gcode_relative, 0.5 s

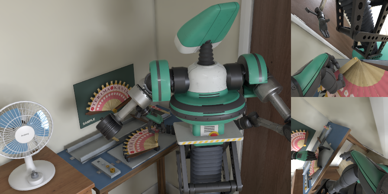R 180 -85 108, -17 96 -23, 85 2 -53, 96, tips 15 -12 123, 21 106 124, 4 106 125, -13 107 122, -28 104 102. L 267 214 61, 4 1 -100, 18 98 1, 8, tips 18 -30 107, 18 -62 108, 7 -44 68, -10 -41 61, -22 -40 55. Base. Camera -1293 283 1015, 91 -1 -42, -4 -100 -6

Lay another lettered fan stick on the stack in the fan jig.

T2 G91 G1 X-0.3 Y0.0 Z-11.1 A-0.2 B0.5 C0.0 S5.0
